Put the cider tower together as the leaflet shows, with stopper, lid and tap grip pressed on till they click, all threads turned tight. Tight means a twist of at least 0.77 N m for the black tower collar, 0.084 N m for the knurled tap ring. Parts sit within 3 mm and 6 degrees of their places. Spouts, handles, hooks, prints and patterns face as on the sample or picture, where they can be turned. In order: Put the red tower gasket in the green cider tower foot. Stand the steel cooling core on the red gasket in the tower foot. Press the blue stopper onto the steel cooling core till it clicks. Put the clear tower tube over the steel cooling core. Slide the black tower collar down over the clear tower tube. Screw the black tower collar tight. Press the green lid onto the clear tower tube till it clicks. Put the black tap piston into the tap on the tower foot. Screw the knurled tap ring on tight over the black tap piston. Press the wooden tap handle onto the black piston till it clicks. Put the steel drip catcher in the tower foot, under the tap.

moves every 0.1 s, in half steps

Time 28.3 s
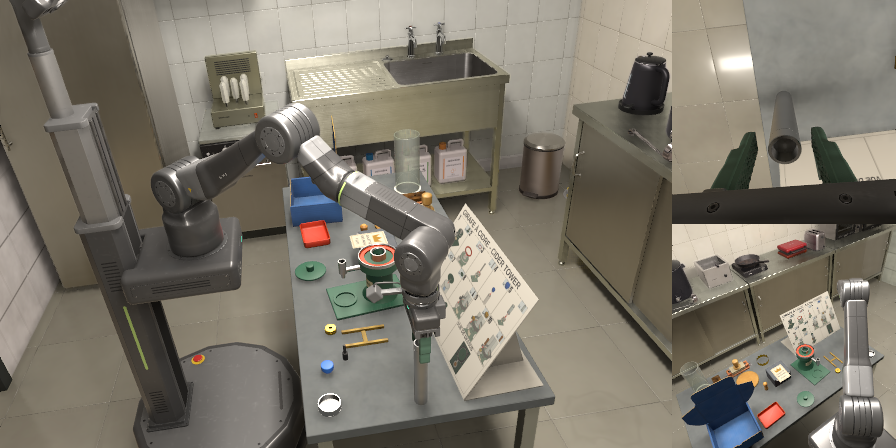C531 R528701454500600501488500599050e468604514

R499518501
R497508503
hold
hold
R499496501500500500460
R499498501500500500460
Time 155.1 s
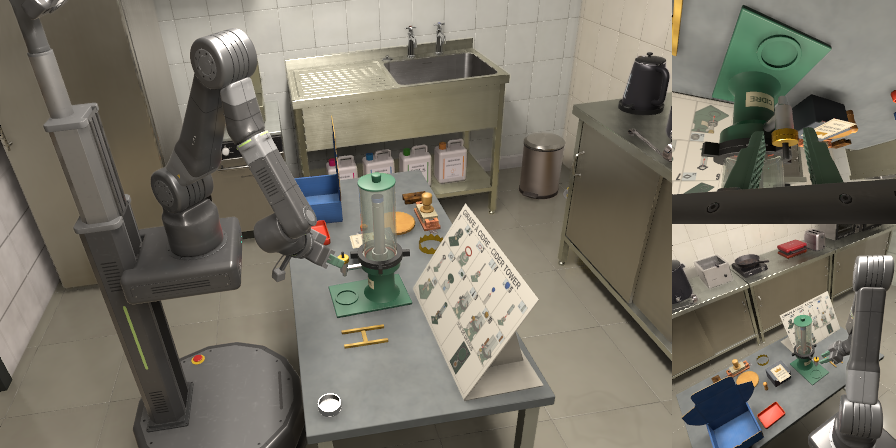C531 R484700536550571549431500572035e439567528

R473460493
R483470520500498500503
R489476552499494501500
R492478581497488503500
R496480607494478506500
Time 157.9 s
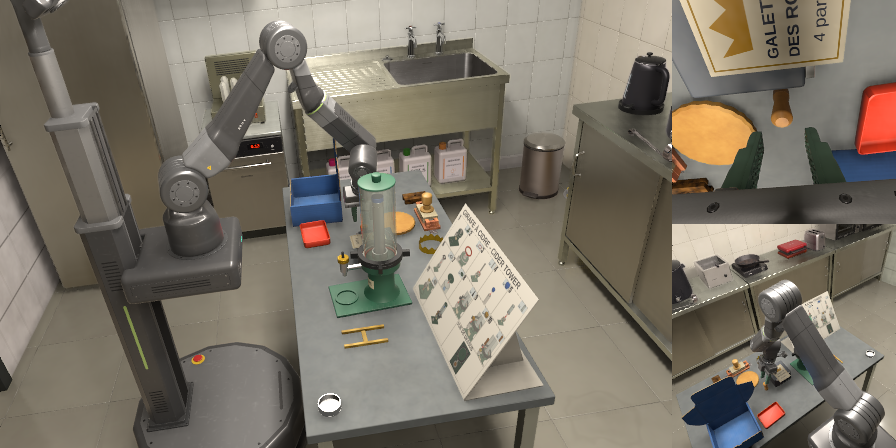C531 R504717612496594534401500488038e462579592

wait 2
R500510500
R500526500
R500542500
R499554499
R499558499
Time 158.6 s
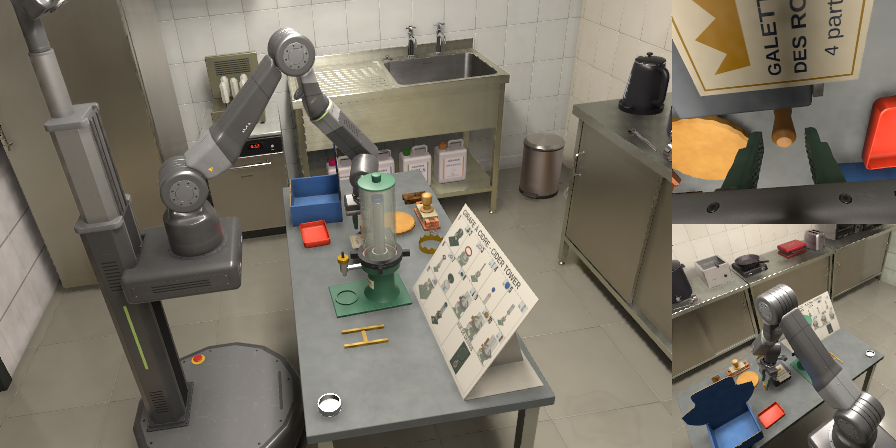C531 R504725612496594534401500488038e467585594

R499556499
R499544499
R499528499
R499512499
hold
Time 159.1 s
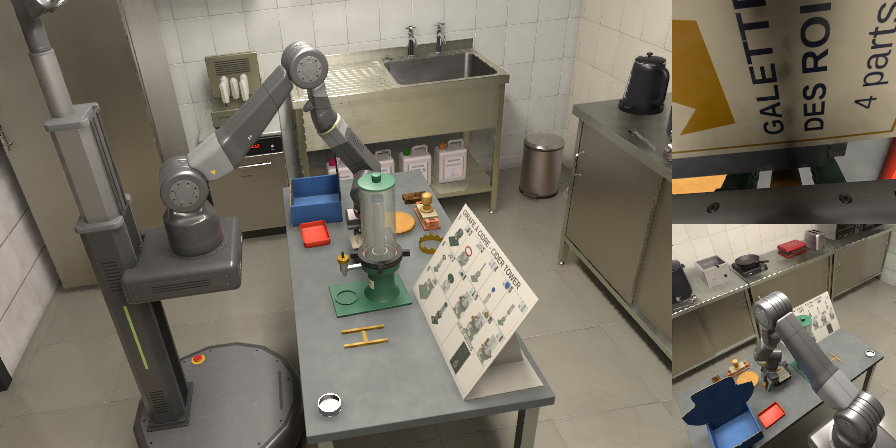C531 R504736612496594534401500488038e473592595

hold
R499498501499500499462
hold
hold
hold
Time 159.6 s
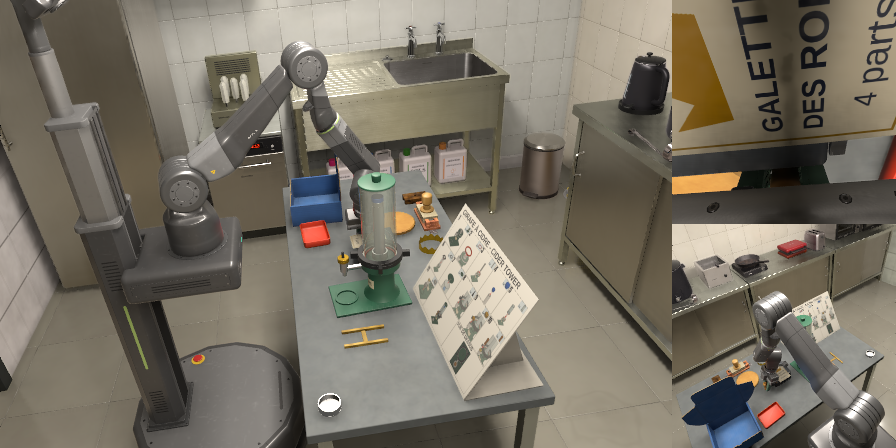C531 R504736612496594533401500488020e473592596

R499500499
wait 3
R499482499
R499462499
R496436496
R490420487503502500500
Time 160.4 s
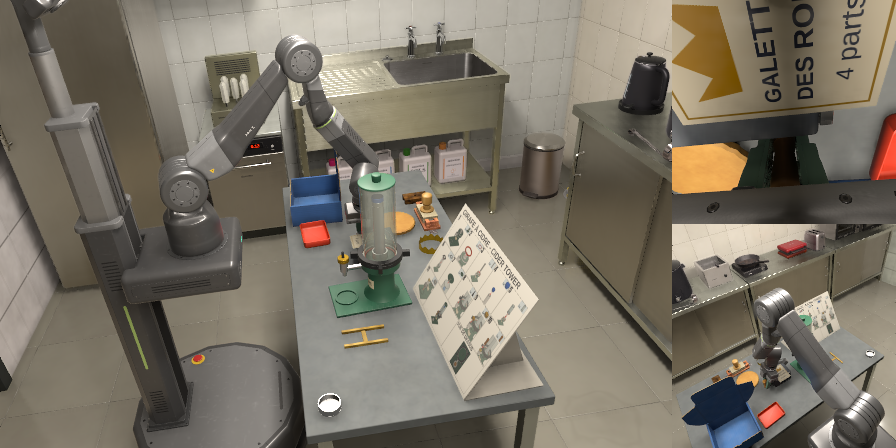C531 R504728612496594533401500488020e469586594

R481408469504508501500
R471406450504514501500
R460416430504518501500
R450432414506522500500
R448442406506526500500
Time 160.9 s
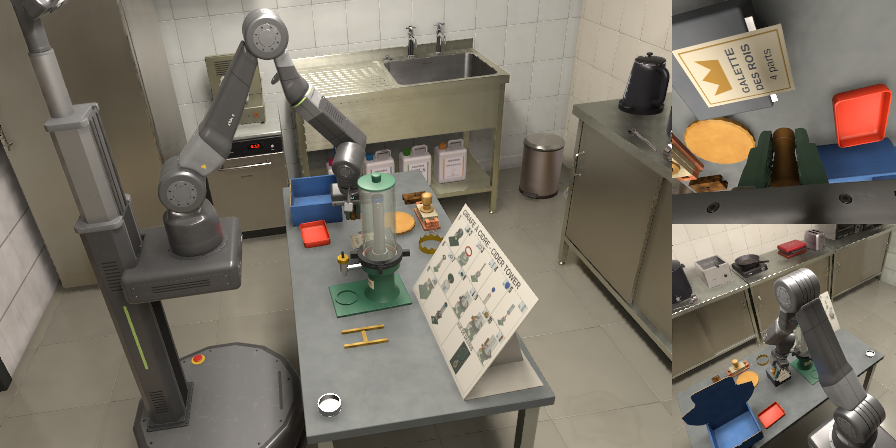C531 R495705597501593538400500502020e452568580

R449442405503526500500
R449442405499526501500
R450444403496526501500
R462452398496526501500
R475460391496524501500
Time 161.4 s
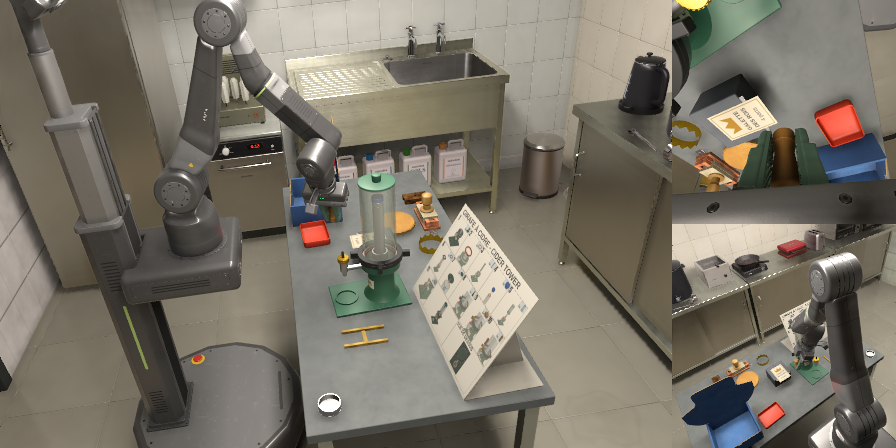C531 R483691570511592537404500527020e432555565

R500478388494520503500
R523494391494514503500
R532510404496510501500
R531520423497506500500
R520526452
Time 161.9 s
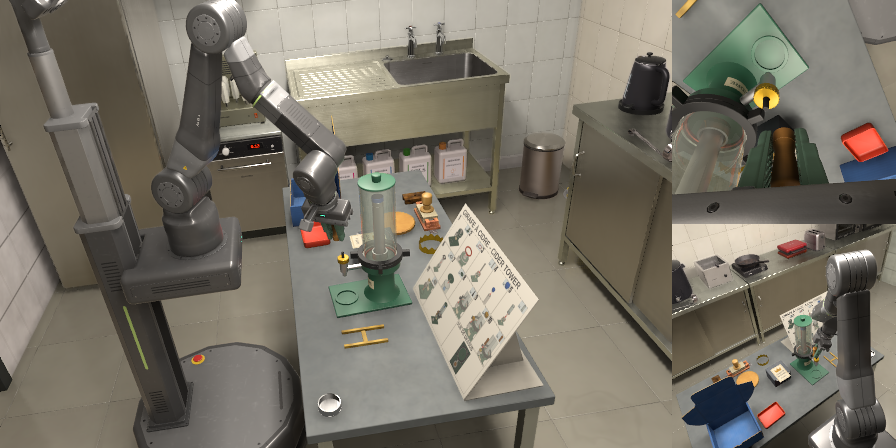C531 R486689545514594532408500539020e435558554

R512526478
R504516493
hold
hold
hold
hold
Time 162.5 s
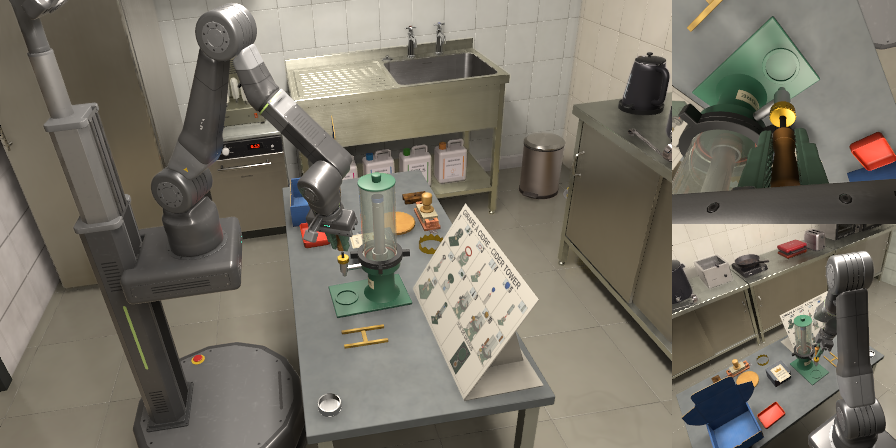C531 R489693541514594532408500539020e439560551

hold
R499500504
hold
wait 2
R499500501
R499504501499500501500
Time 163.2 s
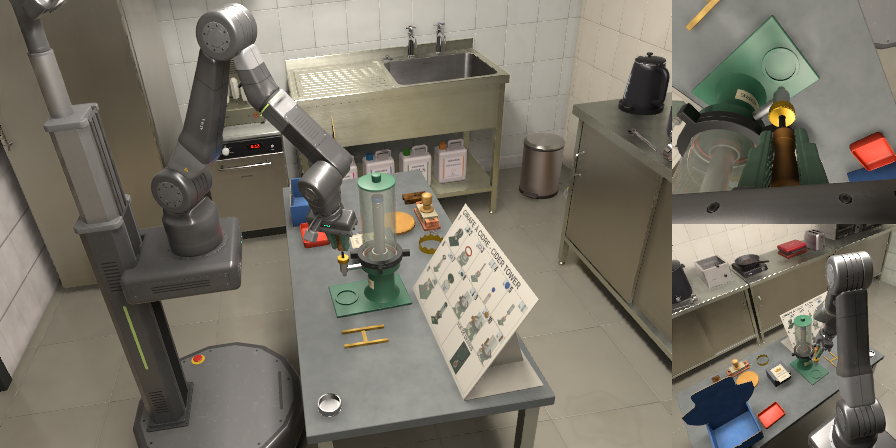C531 R489694541514594532408500539020e439560551

R500510503
R500510503
R500510503499500499500
R499510501
R499510501
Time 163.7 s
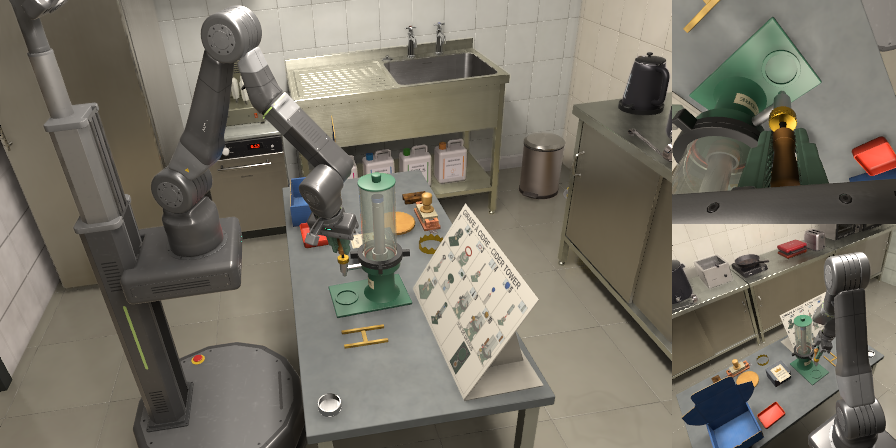C531 R489697541514594531408500539020e441561551

R499510501
R499510501
R499510501
R499510501
R499512501
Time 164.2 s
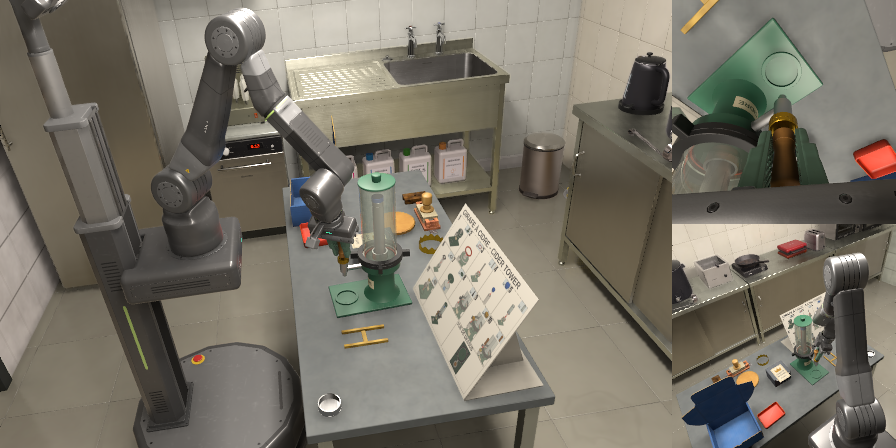C531 R489699541514594531408501539020e443563550

R499516504
R499520504
R500524506
R500528506
R500534506
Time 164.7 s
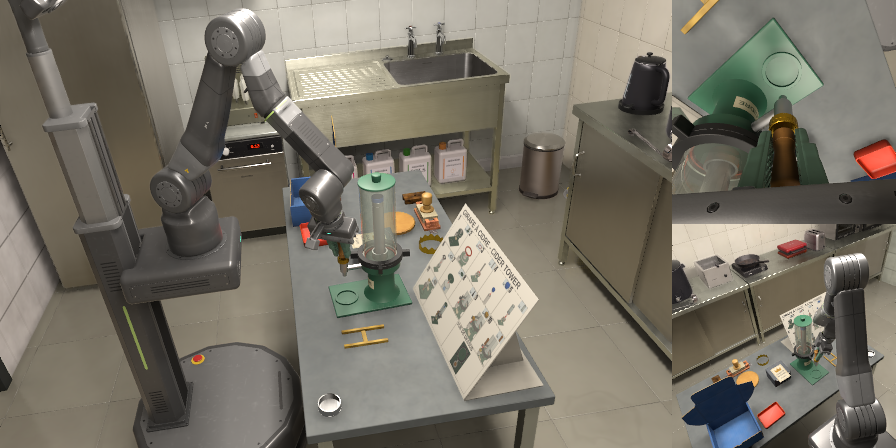C531 R489699541514594531408501539020e444563550

R501500501
hold
R500502503
R499500501
hold
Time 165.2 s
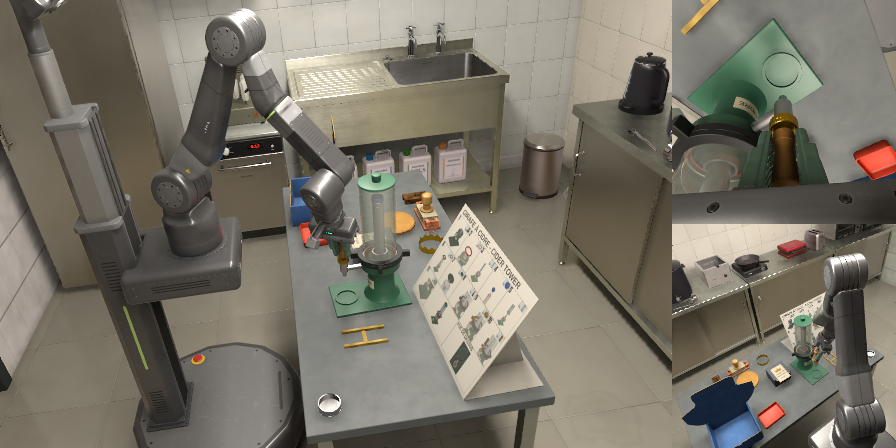C531 R489699541513594531408500539020e443563550

hold
R499500501
hold
hold
hold
R499500501500500500515
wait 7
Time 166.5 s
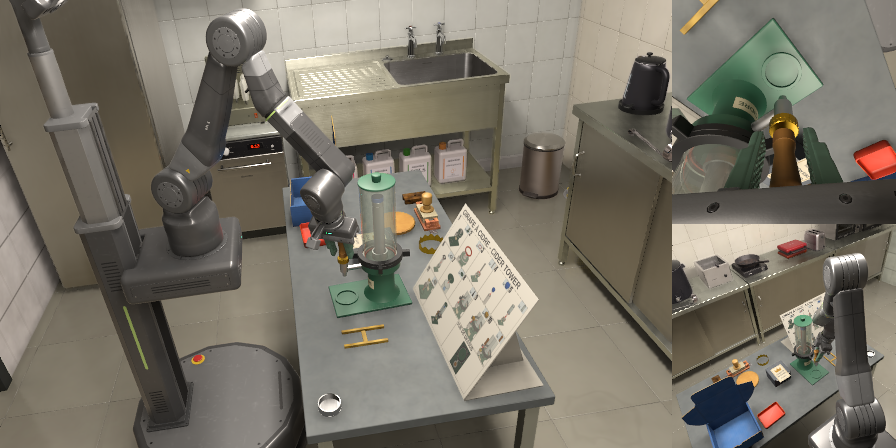C531 R489699541513594531408500539035e444563550

R496482496
R493468490
R490460484
R489464477
R491478459
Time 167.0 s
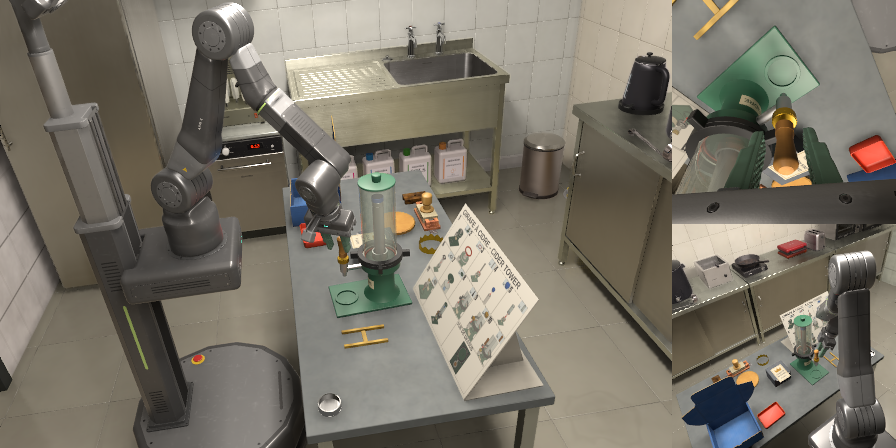C531 R488691537514594531408500539035e437559550

R491494439503500500529
R490508415507498499500
R489516399510496496500
R487522392513494493500
R487524390516492493500
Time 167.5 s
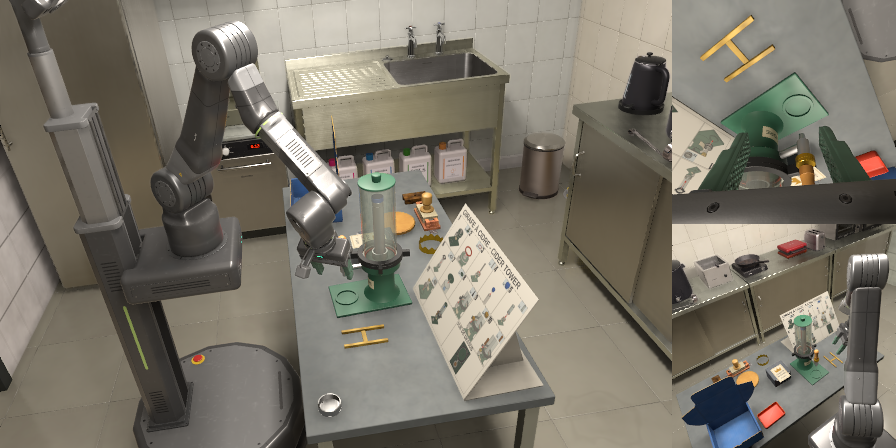C531 R485695511515590540407500536064e440565534

R487526390518492493500
R487528390520492492500
R487532392520492492500
R487536395521492493500
R486544397520492495500
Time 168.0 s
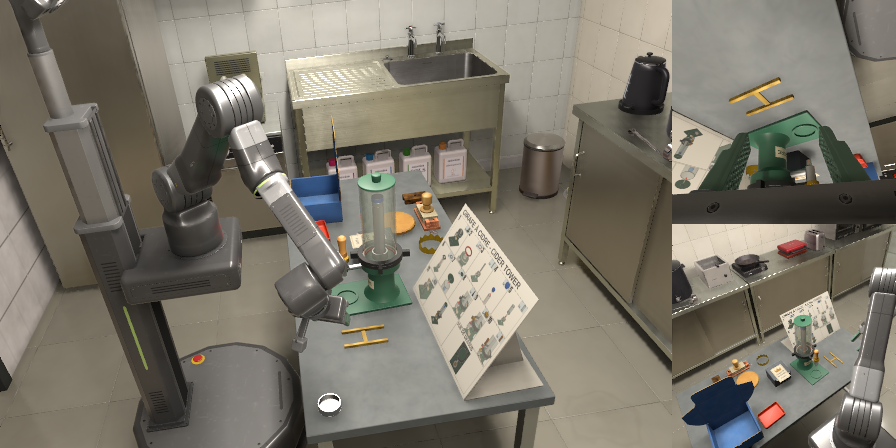C531 R482704481517580558404500528064e444585506

R486550399518492493500
R486556405517494495500
R487560409513496496500
R490560423509496497500
R492556443
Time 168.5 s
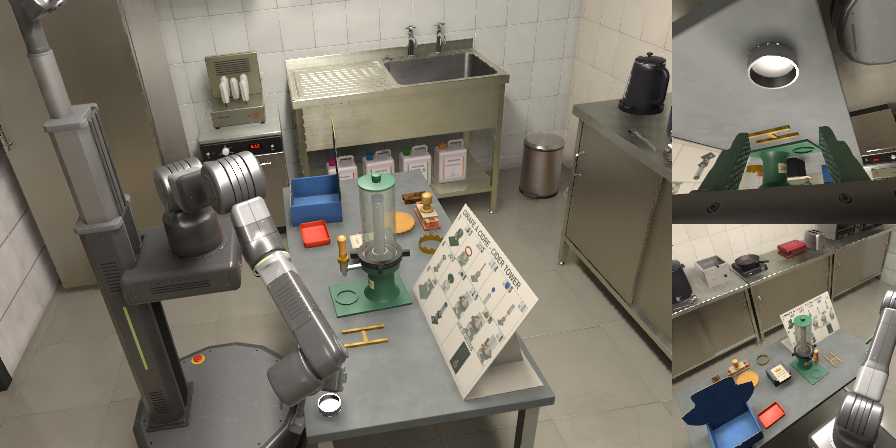C531 R479720457516571569403500523064e444614484

R495546466
R497532486
R500516497
R500504500
R499498501500500500500
R499498501
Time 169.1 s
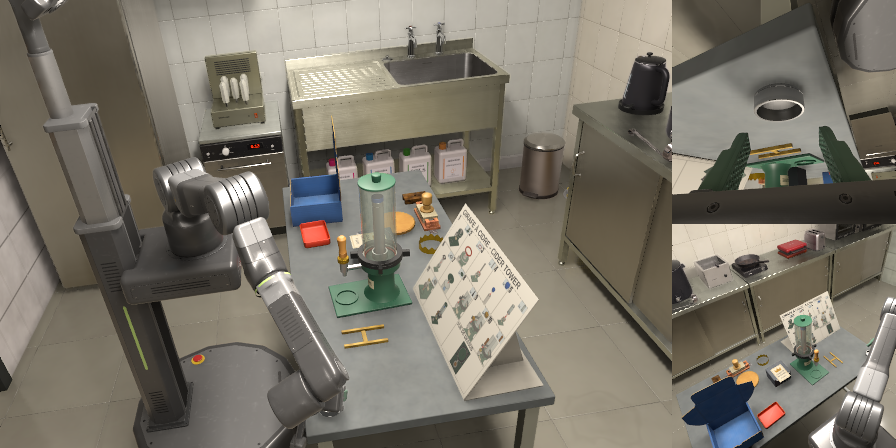C531 R479726453516571569403500523064e444623480

hold
R500500503
R500508503
R501516501
R501524501
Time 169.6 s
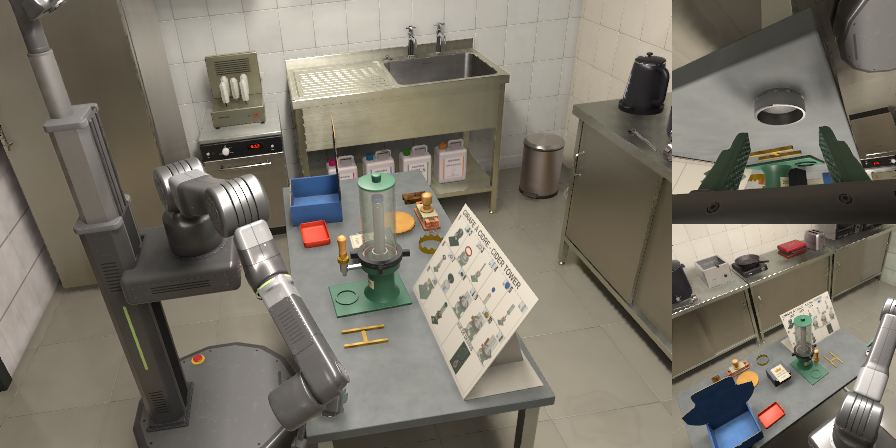C531 R479727453516571569403500523064e445625480

R501528501
R501524501
R499518501
R499508501
hold
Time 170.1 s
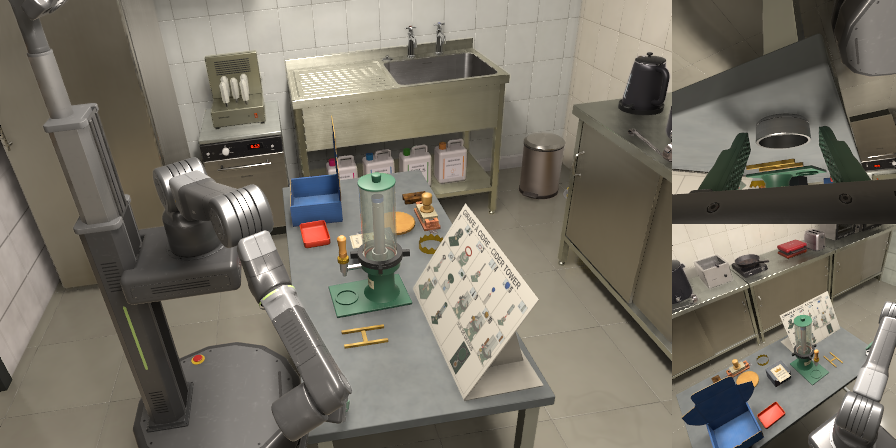C531 R480734453516571569403500523064e445629479

hold
R499498501501500499478
hold
hold
hold
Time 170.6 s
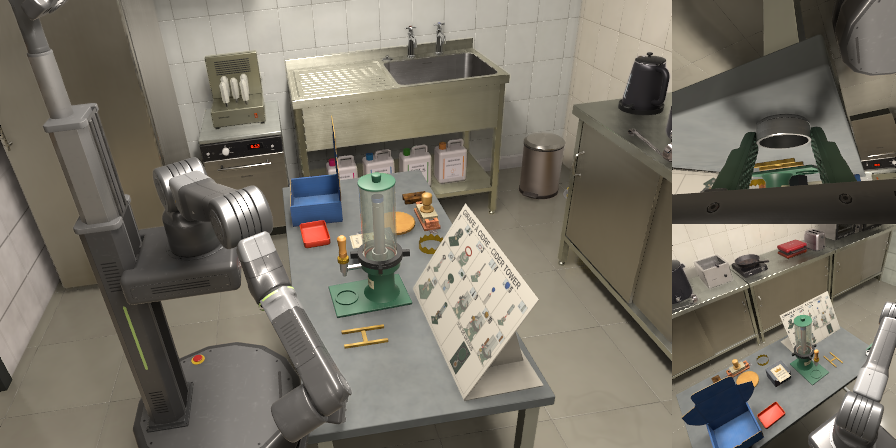C531 R480734453516570569403500523049e445630479

hold
hold
hold
R500498503499500499490
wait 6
R497480503
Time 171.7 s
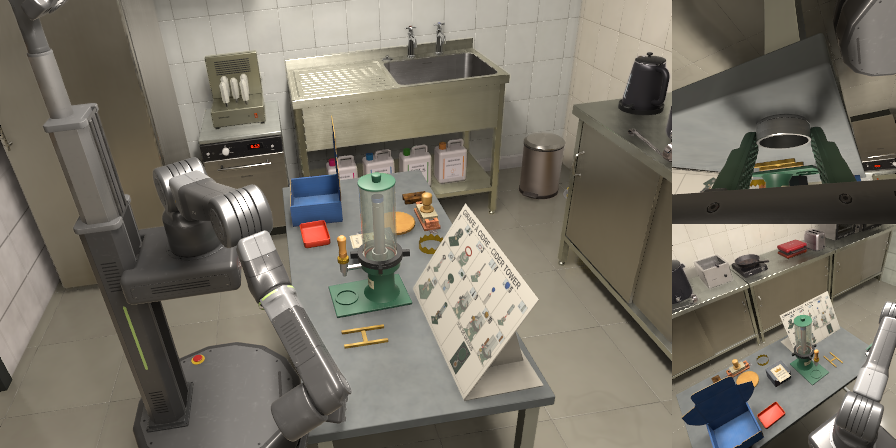C531 R480733454517570569403501523049e445629479

R497462508
R497448528500502500500
R498446555503504500500
R502448588503506500500
R506456612506508500500
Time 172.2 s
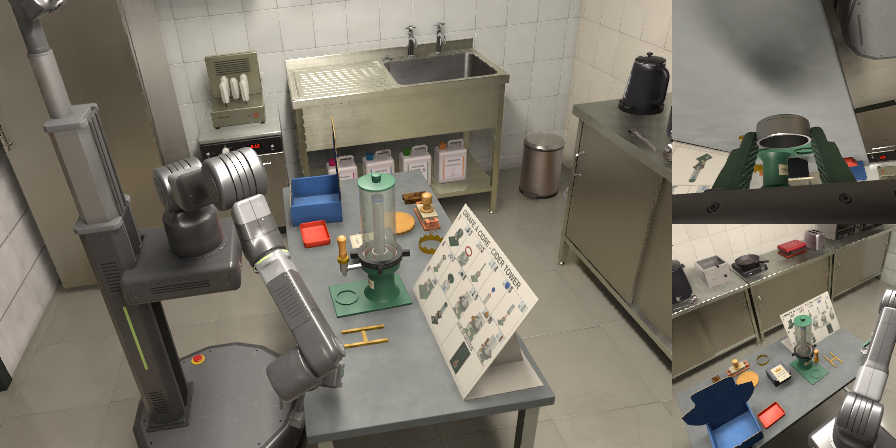C531 R480721468520569569404500527049e445613485

R511474626507514499500
R517492632506518497500
R519502632504520499500
R519506632503520500500
R519508629500518500500
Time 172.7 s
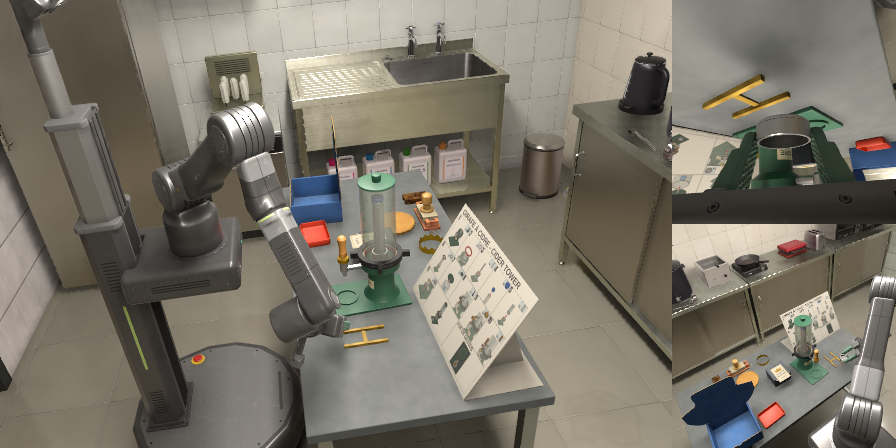C531 R484720503532567567410500543049e448596498

R519510629496518501500
R519512629494518503500
R517514626494514503500
R514518612496510501500
R511520592499506501500
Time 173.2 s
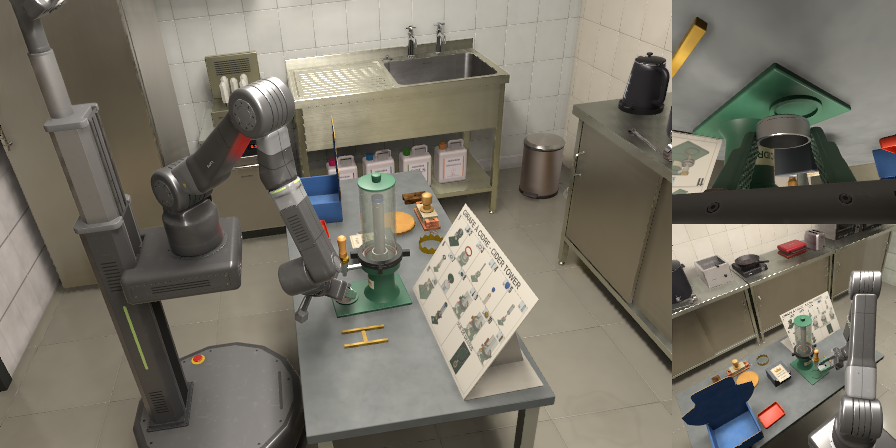C531 R489724536539570560416500554049e457590515

R508522562
R504522535500500500500
R500514514
R499502504
hold
hold
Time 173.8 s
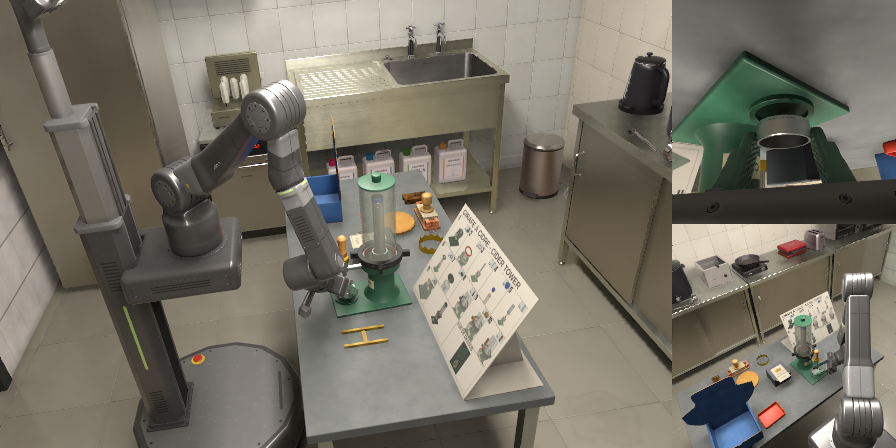C531 R490728542539571559416500554049e462592518

hold
R499504501
R499508501
R500510500
R499510499
R497510500
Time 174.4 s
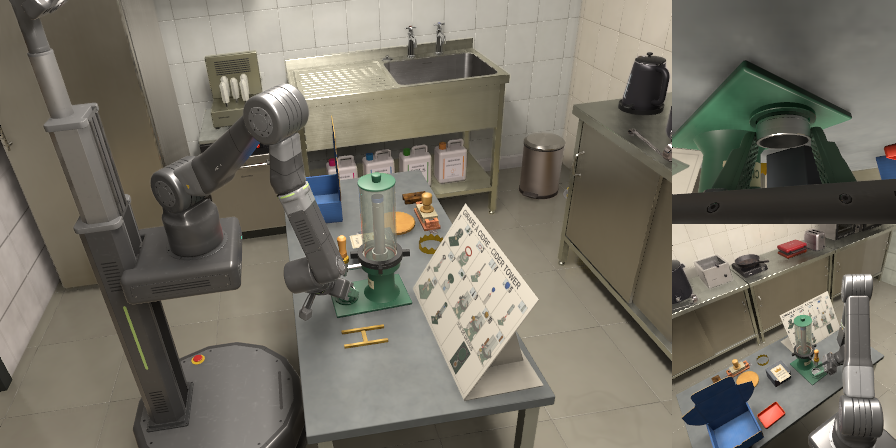C531 R490730542539570560416500554049e464595517

R499508501
R500508503
R500508503
R499498501
hold
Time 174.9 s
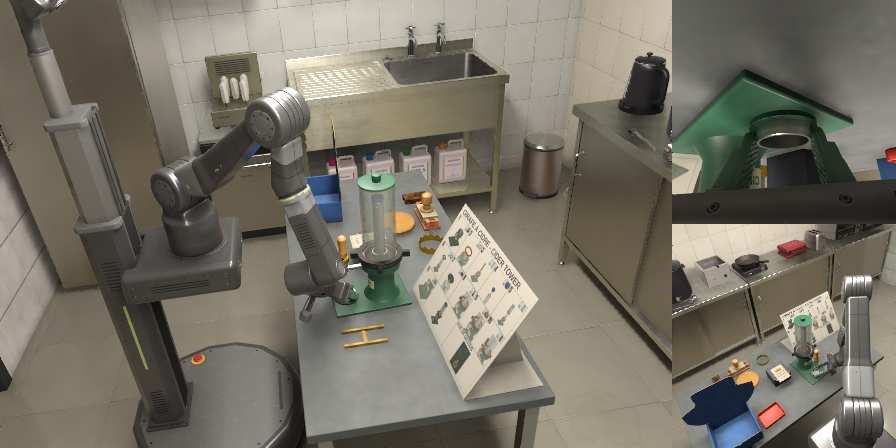C531 R490731542539570560416500554049e464596516

hold
hold
hold
hold
R497498500500500500511
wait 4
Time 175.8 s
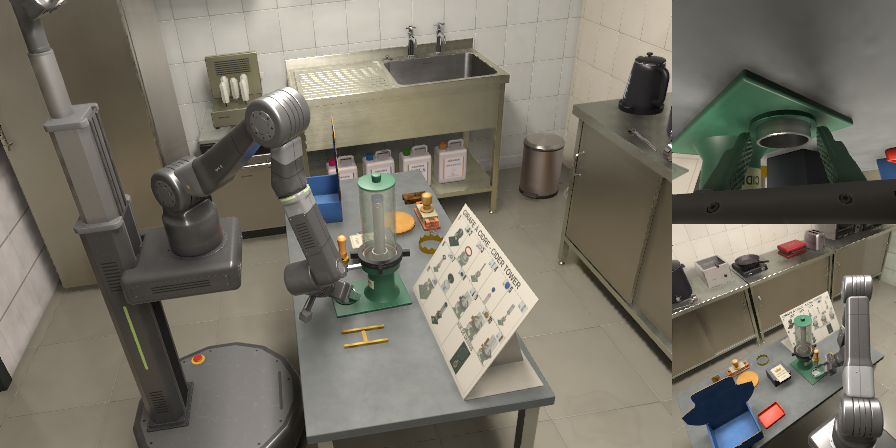C531 R490731542539570560416500554060e464596516

R499500501
hold
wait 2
R492486491
R483472480
R476450467
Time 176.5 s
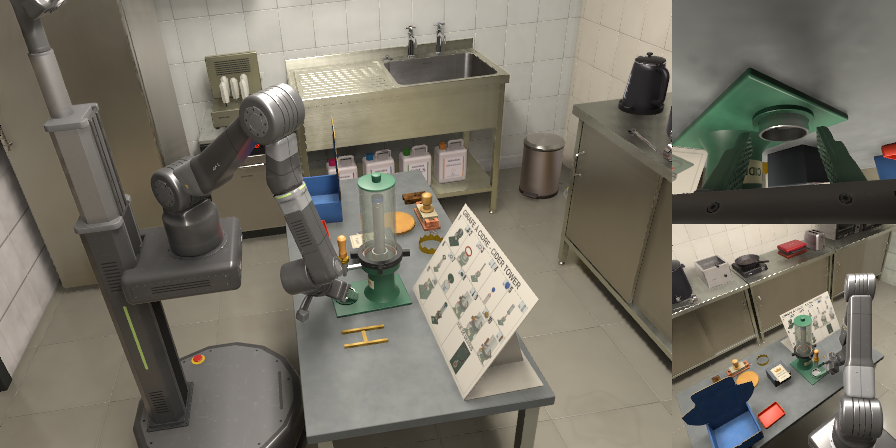C531 R488728539539570560416500554060e462594516

R471432459
R468412453
R470398451
R471390453
R471392456
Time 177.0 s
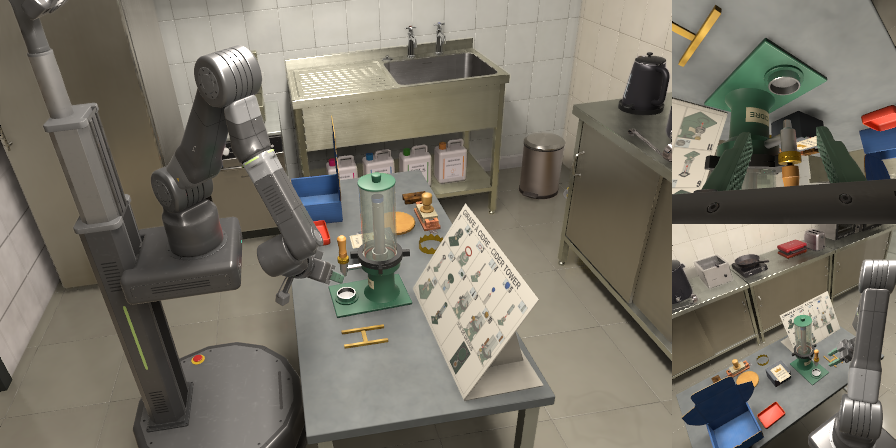C531 R481705527539571559416500555060e443574519

R469408457
R469428463
R472450471
R479470481
R489486491
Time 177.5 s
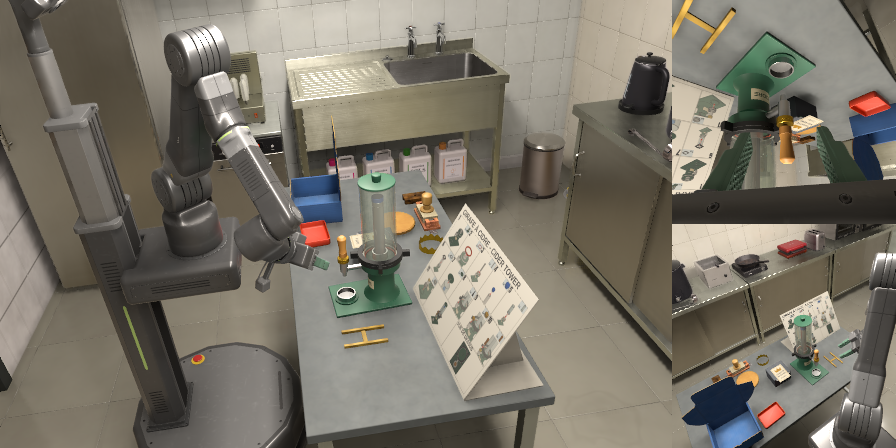C531 R473687517539570559416500555060e429564524

hold
hold
hold
hold
hold
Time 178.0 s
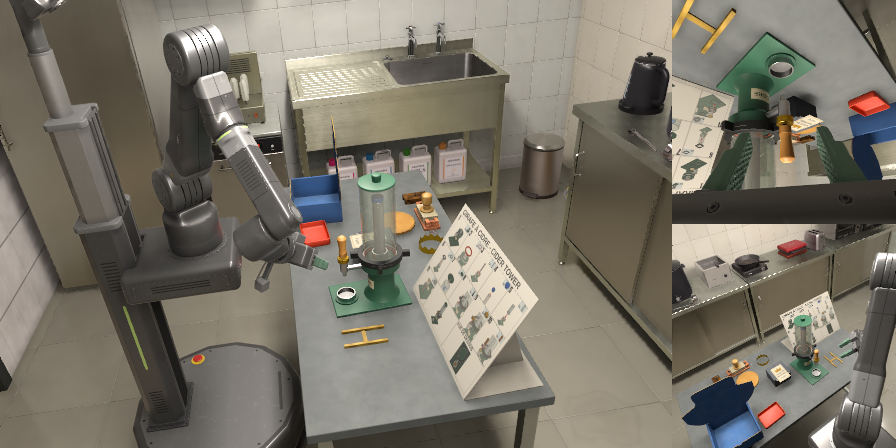C531 R473687517539570560416500555060e428564524

hold
hold
hold
hold
hold
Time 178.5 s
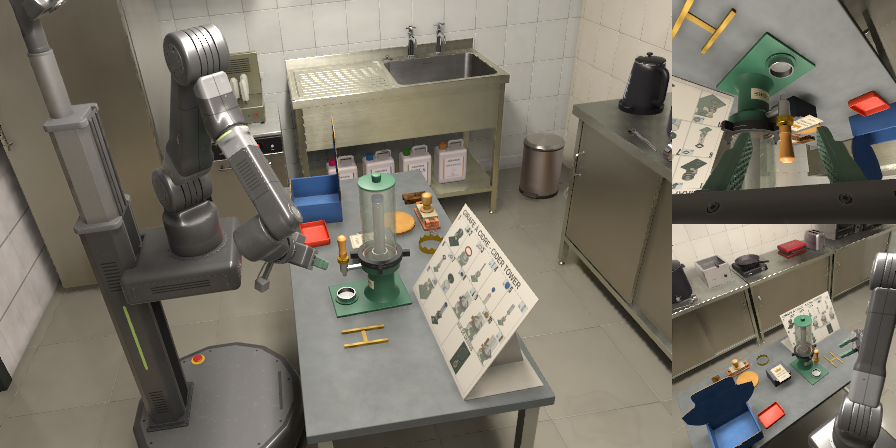C531 R473687517539570560416500555060e428564524

done
